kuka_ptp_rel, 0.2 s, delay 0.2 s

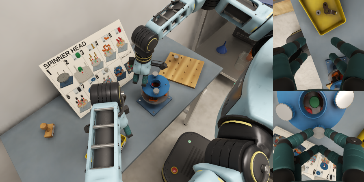R joints 109 9 -105 90 105 -76 -35, 448 43 163, 8 3 -100, -39 92 0, 17, tips 19 -16 130, 19 17 131, -19 5 126, -19 -4 126. L joints 128 72 -122 125 -79 87 25, 386 275 175, 0 0 -100, 91 -42 0, 46, tips 19 31 131, 19 -31 131, -19 -32 131, -19 31 131. Torso joints 664. Base. Camera 184 406 739, 36 -44 -82, -82 -57 -5

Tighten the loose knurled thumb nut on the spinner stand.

R: PTP_REL {A1 2.06, A2 -0.74, A3 -2.22, A4 -0.12, A5 3.08, A6 -0.37, A7 24.68}
R: GRIP(1.8)
R: SET_thumb({thumb_x 0.1, thumb_y -1.1, thumb_z 1.0})
R: SET_index({index_x 0.0, index_y 0.9, index_z 2.0})
R: SET_middle({middle_x 0.0, middle_y 1.1, middle_z 1.1})
R: SET_ring({ring_x 0.0, ring_y -1.0, ring_z 1.0})
L: PTP_REL {A1 0.04, A2 -0.04, A3 0.04, A4 -0.06, A5 0.08, A6 0.06, A7 -0.02}
L: GRIP(45.7)
